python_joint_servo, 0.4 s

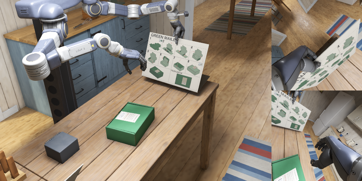R joints 72 79 -89 118 70 -48 14, 468 -169 344, 17 12 -98, 80 57 21, 47, tips 15 16 124, 21 77 125, 4 78 126, -13 78 121, -28 80 109. L joints 46 75 -68 68 53 -97 77, 583 339 304, -12 -35 -93, -45 -81 37, 0, tips 16 -41 124, 21 -54 126, 4 -52 124, -12 -48 121, -27 -50 109. Torso joints 686. Base. Camera 876 -1358 959, -29 81 -50, 95 30 -6
right.servo_j([1.256, 1.382, -1.551, 2.062, 1.225, -0.837, 0.240])
right.gripper.move(0.047)
right.move_thumb(0.015, 0.016, 0.124)
right.move_index(0.021, 0.077, 0.125)
right.move_middle(0.004, 0.078, 0.126)
right.move_ring(-0.013, 0.078, 0.121)
right.move_little(-0.028, 0.080, 0.109)
left.servo_j([0.795, 1.309, -1.193, 1.186, 0.923, -1.691, 1.344])
left.gripper.move(0.000)
left.move_thumb(0.016, -0.041, 0.124)
left.move_index(0.021, -0.054, 0.126)
left.move_middle(0.004, -0.052, 0.124)
left.move_ring(-0.012, -0.048, 0.121)
left.move_little(-0.027, -0.050, 0.109)
torso.move(0.686)
base.move(0.000, 0.000, 0.000)

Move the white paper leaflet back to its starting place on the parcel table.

right.move_middle(0.004, 0.077, 0.125)
left.servo_j([0.785, 1.345, -1.163, 1.181, 0.942, -1.734, 1.336])
left.move_thumb(0.020, -0.077, 0.104)
left.move_index(0.019, -0.030, 0.114)
left.move_middle(0.004, -0.047, 0.121)
left.move_ring(-0.011, -0.043, 0.119)
